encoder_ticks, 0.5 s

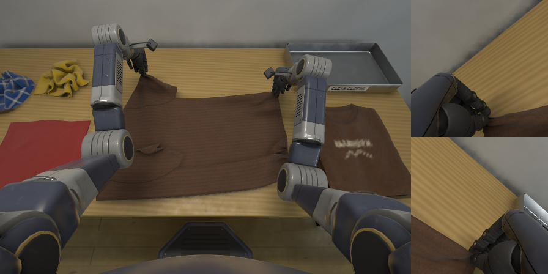R joints 7 36 4 70 5 -70 -11, 633 -268 865, 0 0 -100, 100 0 0, 0, tips 15 41 125, 22 52 126, 3 49 125, -13 47 122, -27 49 110. L joints 4 52 3 51 2 -67 -7, 705 239 903, -1 0 -100, -100 1 1, 0, tips 15 -45 124, 23 -55 127, 5 -40 122, -12 -47 121, -28 -49 110. Torso joints 605. Base. Head 0 60. Camera 101 0 1448, 49 0 -87, 0 -100 0
2129,2460,2094,2847,2101,1251,1919,0,15,41,125,22,52,126,3,49,125,-13,47,122,-27,49,110,2090,2641,2081,2630,2069,1287,1969,0,15,-45,124,23,-55,127,5,-40,122,-12,-47,121,-28,-49,110,605,0,0,2048,2048,2733

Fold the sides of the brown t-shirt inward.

2128,2465,2094,2780,2102,1314,1915,0,21,80,103,19,27,114,5,38,119,-13,48,122,-27,49,110,2092,2695,2081,2423,2070,1445,1965,0,20,-82,101,19,-27,114,5,-35,118,-12,-47,121,-28,-50,110,605,0,0,2048,2047,2733
